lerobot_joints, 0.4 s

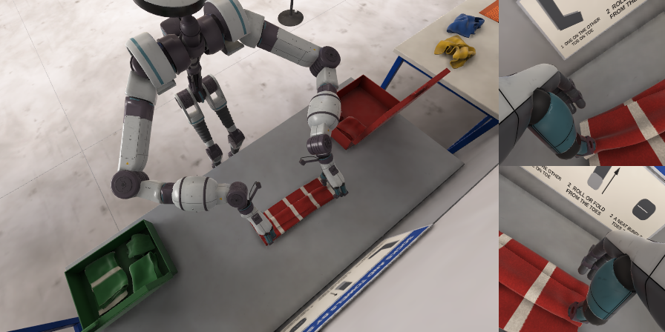R joints 74 47 -69 102 24 -62 64, 796 -195 880, 17 0 -99, 99 -2 17, 56, tips 21 19 153, 30 96 154, 6 96 154. L joints 80 43 -74 96 26 -59 62, 835 177 882, 18 1 -98, -98 1 -17, 56, tips 21 -19 153, 30 -96 154, 6 -96 154. Torso joints 499. Base. Camera 954 -305 1988, -38 20 -90, 60 80 -7
{"right_j1.pos": 74.2, "right_j2.pos": 46.8, "right_j3.pos": -69.4, "right_j4.pos": 102.1, "right_j5.pos": 24.5, "right_j6.pos": -62.4, "right_j7.pos": 63.7, "right_grip.pos": 47, "right_thumb_x.pos": 21.4, "right_thumb_y.pos": 19.3, "right_thumb_z.pos": 153.3, "right_index_x.pos": 29.7, "right_index_y.pos": 95.9, "right_index_z.pos": 154.3, "right_middle_x.pos": 5.8, "right_middle_y.pos": 96.0, "right_middle_z.pos": 154.4, "left_j1.pos": 79.7, "left_j2.pos": 43.3, "left_j3.pos": -74.5, "left_j4.pos": 95.9, "left_j5.pos": 26.3, "left_j6.pos": -59.3, "left_j7.pos": 62.4, "left_grip.pos": 47, "left_thumb_x.pos": 21.3, "left_thumb_y.pos": -19.3, "left_thumb_z.pos": 153.3, "left_index_x.pos": 29.8, "left_index_y.pos": -96.0, "left_index_z.pos": 154.2, "left_middle_x.pos": 5.6, "left_middle_y.pos": -96.1, "left_middle_z.pos": 154.3, "t1.pos": 498.7, "forward.pos": 0.0, "left.pos": 0.0, "turn_left.pos": 0.0}

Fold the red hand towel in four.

{"right_j1.pos": 79.1, "right_j2.pos": 45.2, "right_j3.pos": -70.3, "right_j4.pos": 98.7, "right_j5.pos": 36.3, "right_j6.pos": -66.8, "right_j7.pos": 57.9, "right_grip.pos": 46, "right_thumb_x.pos": 21.4, "right_thumb_y.pos": 20.2, "right_thumb_z.pos": 153.2, "right_index_x.pos": 29.7, "right_index_y.pos": 95.7, "right_index_z.pos": 154.5, "right_middle_x.pos": 6.0, "right_middle_y.pos": 96.0, "right_middle_z.pos": 154.0, "left_j1.pos": 83.8, "left_j2.pos": 41.9, "left_j3.pos": -74.9, "left_j4.pos": 93.0, "left_j5.pos": 38.4, "left_j6.pos": -63.7, "left_j7.pos": 56.2, "left_grip.pos": 47, "left_thumb_x.pos": 21.4, "left_thumb_y.pos": -19.8, "left_thumb_z.pos": 153.6, "left_index_x.pos": 29.8, "left_index_y.pos": -96.0, "left_index_z.pos": 154.1, "left_middle_x.pos": 5.7, "left_middle_y.pos": -96.2, "left_middle_z.pos": 154.2, "t1.pos": 498.5, "forward.pos": 0.0, "left.pos": -0.1, "turn_left.pos": 0.0}
